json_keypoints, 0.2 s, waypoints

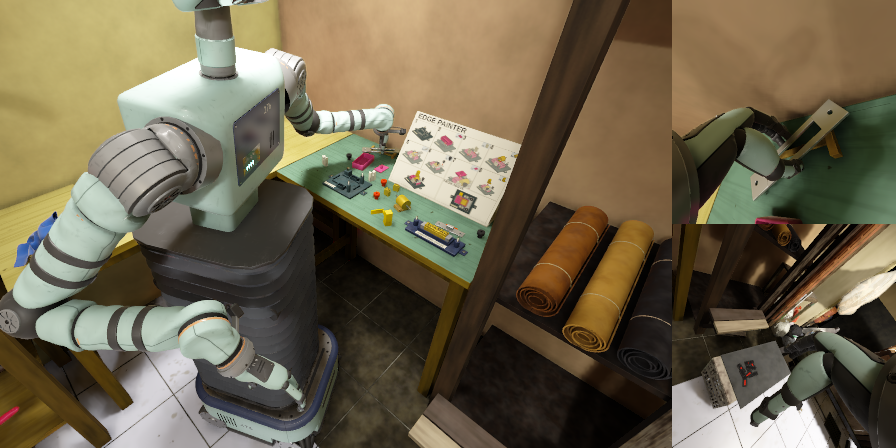R 241 -320 66, 0 0 -100, 100 0 0, 81, tips 13 -10 103, 18 89 104, 3 90 105. L 220 734 22, 0 0 -100, 21 -98 0, 28, tips 13 -19 104, 20 -59 105, 6 -59 105. Base. Camera 439 -581 725, -23 73 -64, 95 30 0
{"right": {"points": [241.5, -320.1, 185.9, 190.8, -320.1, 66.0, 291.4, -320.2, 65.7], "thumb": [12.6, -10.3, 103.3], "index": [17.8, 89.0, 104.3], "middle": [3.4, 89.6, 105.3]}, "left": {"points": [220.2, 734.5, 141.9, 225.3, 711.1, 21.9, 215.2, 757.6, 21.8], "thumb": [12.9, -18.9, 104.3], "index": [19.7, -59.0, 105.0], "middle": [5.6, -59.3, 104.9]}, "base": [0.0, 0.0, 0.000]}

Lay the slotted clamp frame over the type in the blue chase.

{"right": {"points": [241.3, -320.8, 185.6, 190.8, -320.7, 65.7, 291.4, -320.7, 65.6]}, "left": {"points": [203.6, 708.7, 178.8, 207.3, 692.3, 58.8, 200.4, 724.8, 58.7], "thumb": [13.9, -29.7, 102.3], "index": [18.8, -52.0, 103.0], "middle": [4.6, -54.3, 102.9]}, "base": [0.2, 0.1, -0.001]}
